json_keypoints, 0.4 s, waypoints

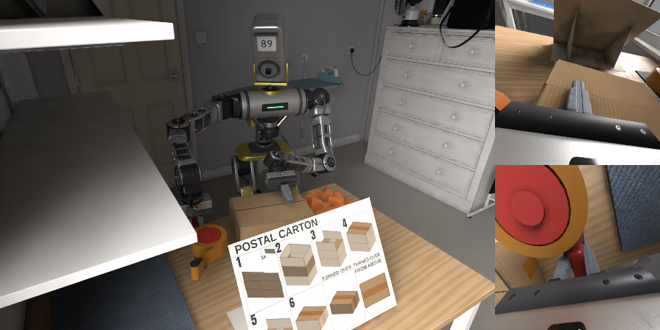R 560 -393 852, -1 0 -100, 11 -99 0, 22. L 491 -53 880, 95 4 -32, 5 -100 4, 0. Base. Camera 1409 -388 1495, -88 18 -44, 21 98 -2
{"right": {"points": [561.6, -392.4, 971.9, 558.0, -371.8, 851.9, 562.6, -413.4, 851.9]}, "left": {"points": [376.9, -57.4, 917.9, 491.2, -62.8, 880.3, 490.1, -42.8, 879.5]}, "base": [0.0, 0.0, 0.000]}

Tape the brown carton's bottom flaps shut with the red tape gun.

{"right": {"points": [530.6, -411.6, 987.1, 553.6, -404.0, 869.1, 561.5, -422.5, 871.2]}, "left": {"points": [376.8, -57.3, 915.8, 490.7, -62.8, 877.2, 489.6, -42.9, 876.4]}}
